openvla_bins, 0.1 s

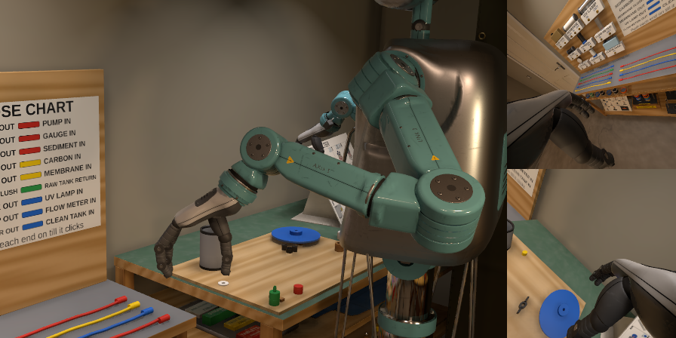R 164 -10 1985, -3 98 21, -79 -16 60, 87, tips 15 -4 124, 23 98 125, 7 98 125. L -91 159 1063, -3 98 20, 100 2 8, 77, tips 15 -1 124, 24 -93 126, 7 -93 126. Base. Camera 658, 3 -98 -21

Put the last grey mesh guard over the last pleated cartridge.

113 130 117 128 125 128 231 128 128 128 128 128 128 128 128 128 128 128 128 128 128 128 204 128 128 128 128 128 128 128 128 128 128 128 128
